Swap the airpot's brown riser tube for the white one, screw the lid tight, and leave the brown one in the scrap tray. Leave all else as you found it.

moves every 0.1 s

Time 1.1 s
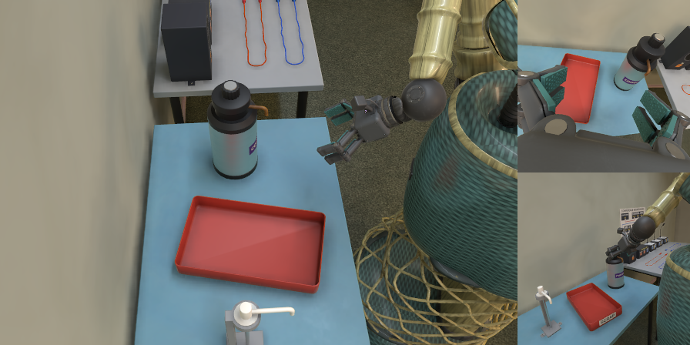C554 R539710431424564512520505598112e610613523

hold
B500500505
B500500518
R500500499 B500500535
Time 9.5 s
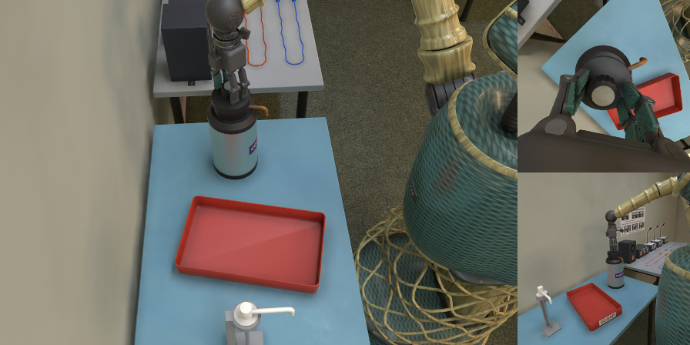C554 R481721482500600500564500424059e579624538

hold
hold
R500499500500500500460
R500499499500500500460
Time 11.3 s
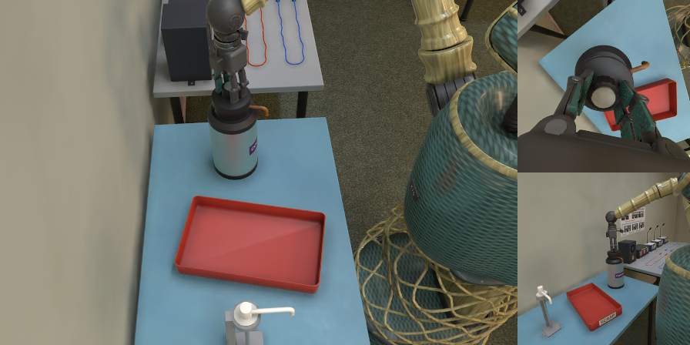C554 R481722482499600500574500433045e578626540

R499519500500465499500
R499518500500462499500
R499513499500467499500
R500507499500473499500
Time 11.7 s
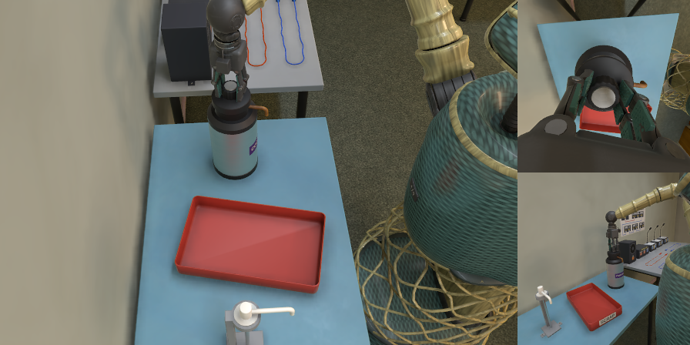C554 R481722482499600500597501476045e575633549

R500506498500469499500
R500506498500460499500
R500506498500452498500
R500506499500447498500
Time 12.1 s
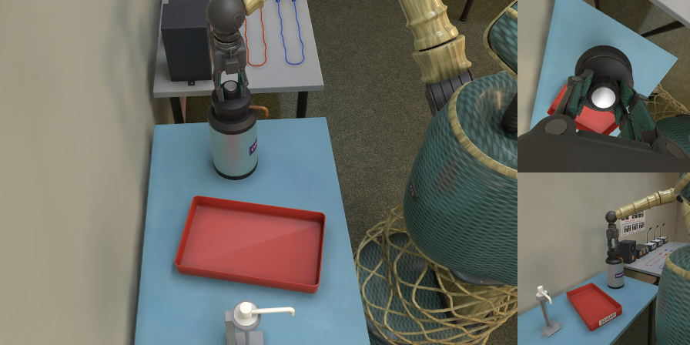C554 R481722482499600500595501532045e572640557

R501506499500445498500
R501506499500445498500
R501506499500444497500
R501506499500444497500
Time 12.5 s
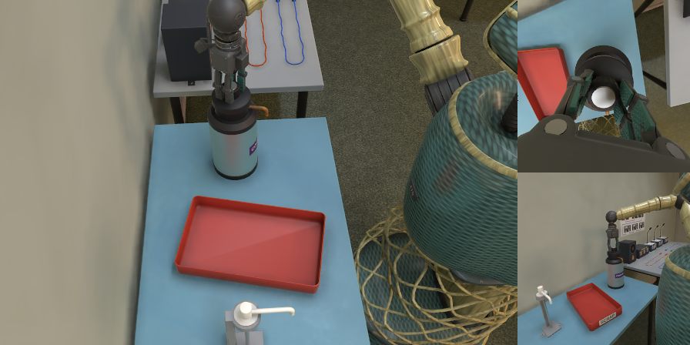C554 R481721482498600499542501591045e567650565

R501506499500444497500
R501506499501444497500
R501506499501444498500
R500506499501444498500
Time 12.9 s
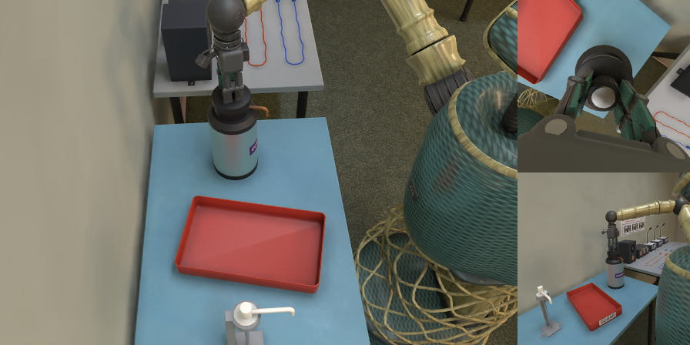C554 R481721482499600499462501592045e563659570

R500506499501445498500
R500506499501445499500
R500506499500446499500e490520507
R500506500500446499500e490520506
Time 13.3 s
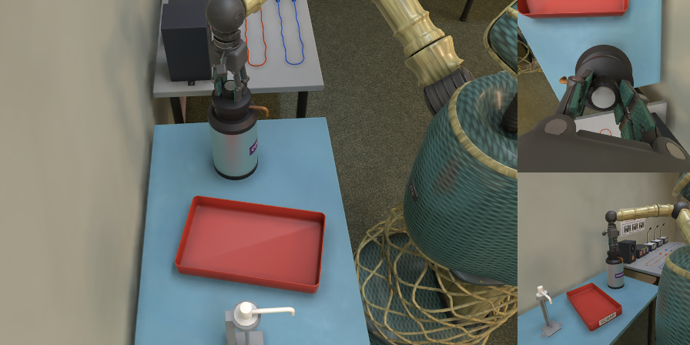C554 R481721482499600500407499536045e559667573

R500506500500446499500e491518505
R500506500500447498500e491517504
R500506499500448498500
R500506499500447498500
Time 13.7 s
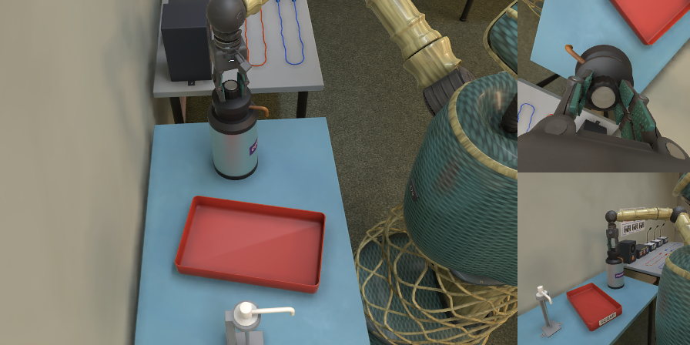C554 R481721482499600500408499460045e556673575

R500506499500446498500
R499506499500447498500
R499506499500447498500
R499506499500447498500
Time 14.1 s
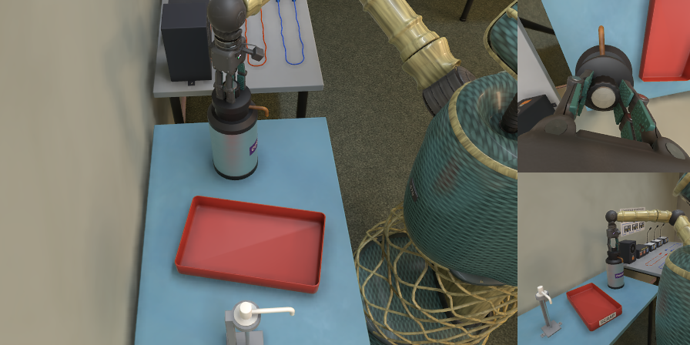C554 R482721482498600499463499407045e554678576

R499505499501454498500
R500504499501468498500
R500503499501481498500
R500502499501490498500
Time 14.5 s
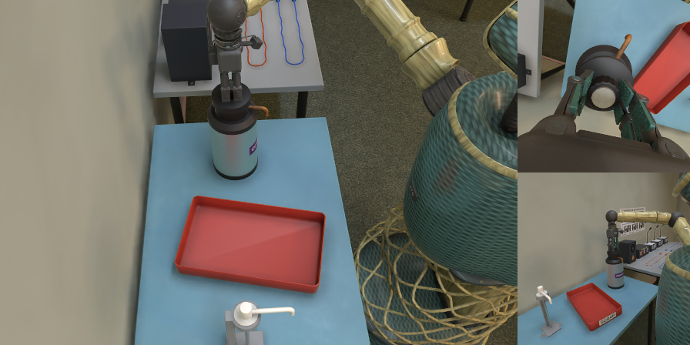C554 R481721482499600499513499401045e553681577

hold
hold
R500502498501499499500
hold
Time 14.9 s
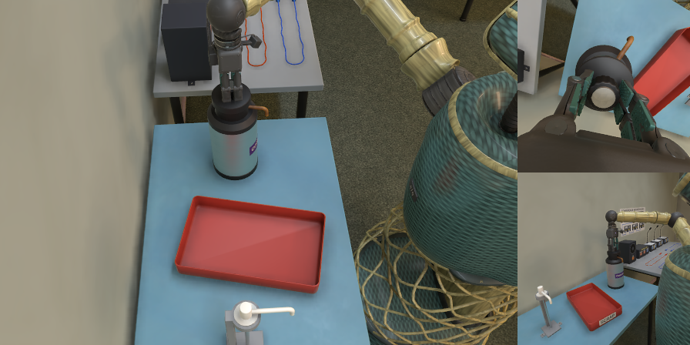C554 R481721482499600499516499401045e553681577

hold
R500502499501500499519
hold
hold
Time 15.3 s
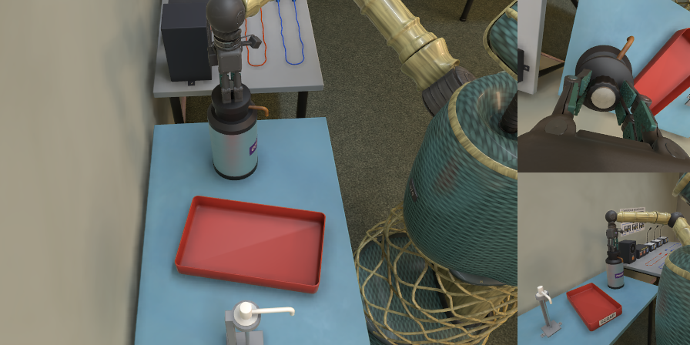C554 R481721482499600500516500401061e553681577

hold
R500499499500510500500
R500500499500527500500e501497499
R501500500501541500500
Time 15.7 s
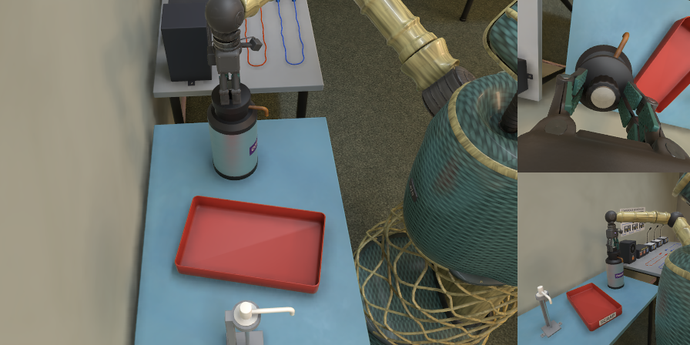C554 R481721482500600500498500400064e553681576

R501500500501549500500
R500499499501552501500
R500500499501552501500
R500500500500552500500
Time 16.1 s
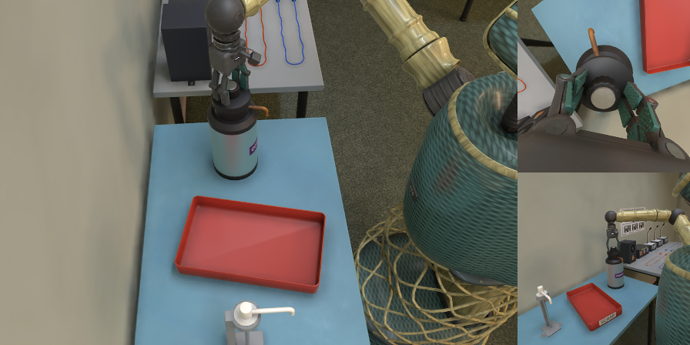C554 R481721482500600501430500428064e555675575

R500499500500553500500e505489498
R500499500501552501500
R500500499501553501500
R501500499501553501500
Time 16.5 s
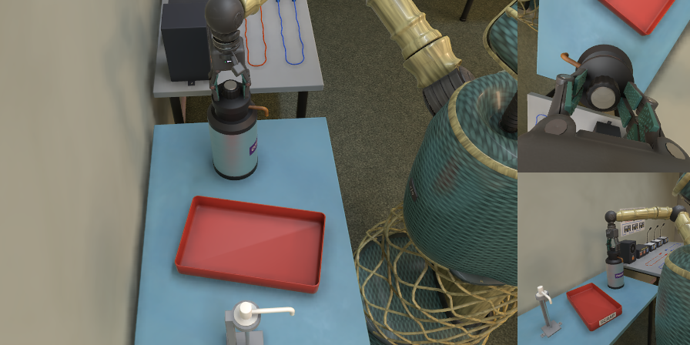C554 R481721482500600500400500499064e557670573

R501499500501553501500
R500499500500552500500
R500499500500554500500
R500499500501555501500e507485493
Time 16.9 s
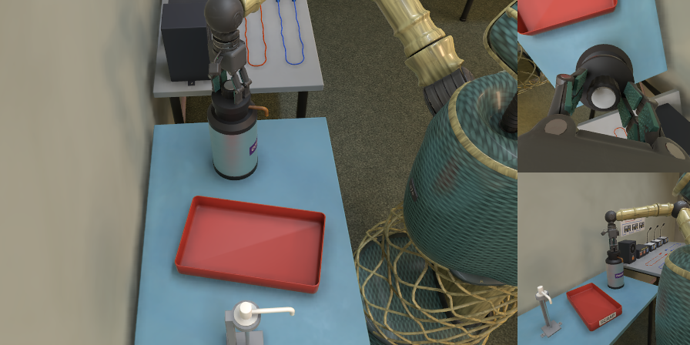C554 R481721482501600500429501570064e561663571

R501500499501555501500
R500500499501554501500
R500499500501555501500
R500499500500553501500
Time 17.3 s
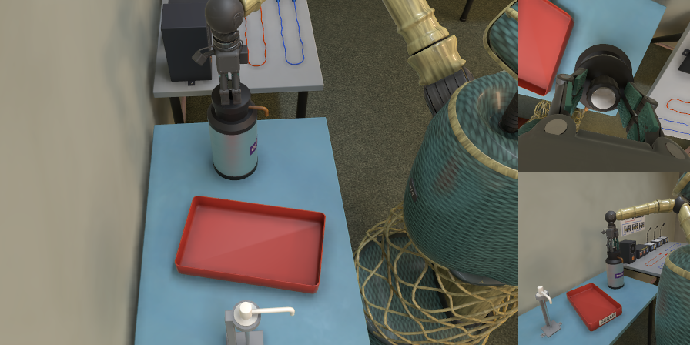C554 R481721482500600500503500600064e564655567

R501499500500542500500
R501500500501530500500
R500500499501517500500
R500500499500507500500
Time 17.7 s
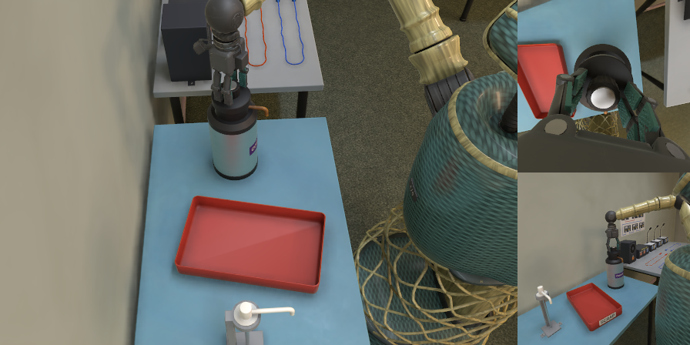C554 R481721482500600500549500587064e567649563

hold
hold
hold
hold
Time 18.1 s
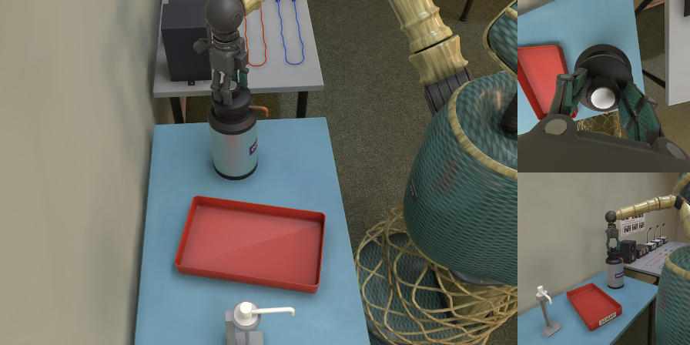C554 R481721482500600500550500587064e567649563

R500499499500500500494
R500499499500500500460
R500499499500500500460
R500500500500500500460
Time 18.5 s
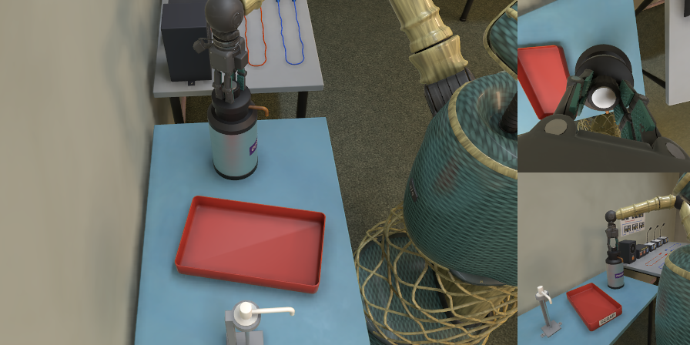C554 R481721482500600499550501587045e567649563

R500500500501500500490
R500500500501500500490
R500500500501500500490
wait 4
R500502500
R500504500500498500500
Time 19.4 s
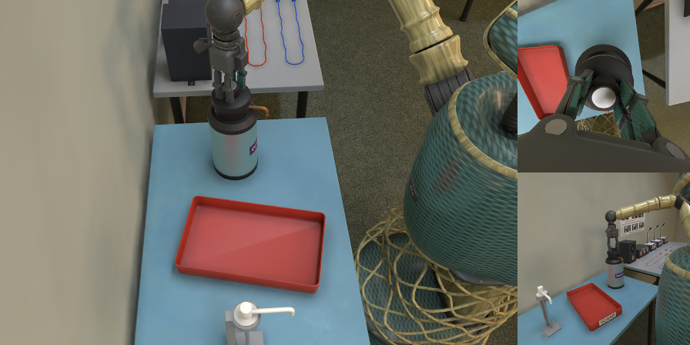C554 R481721482500600499550500587045e567649563

R500504500500487500500
R500504500500474500500
R500504500500461500500
R500503499500452500500
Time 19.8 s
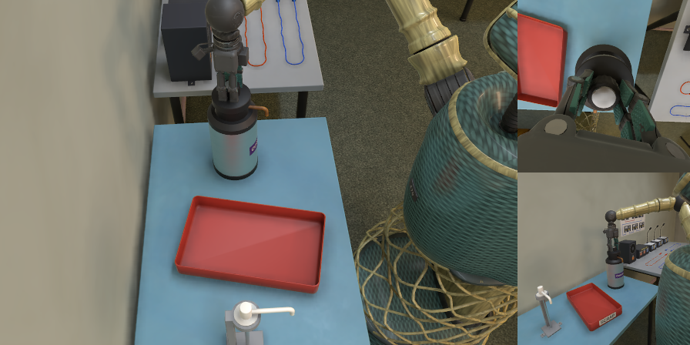C554 R481721482500600500508500600045e565653566

R500503499500447499500
R500503499499447499500
R500503499499446499500
R500503499499447499500e489522509
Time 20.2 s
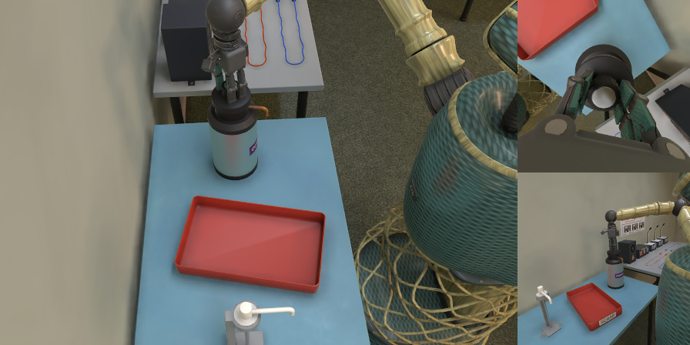C554 R481721482499600500435499576045e562661570

R500503499499447498500
R500503499499447498500
R500502499499447498500
R500502499500447498500
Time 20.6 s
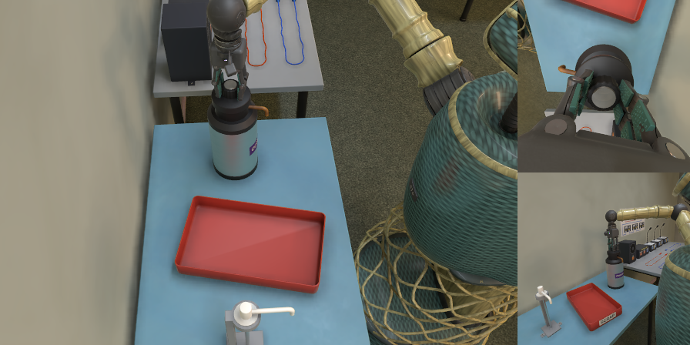C554 R481720482498600500400498509045e559668573

R500502499500446497500
R500502499500446497500
R500502499500447497500
R500502499501447497500
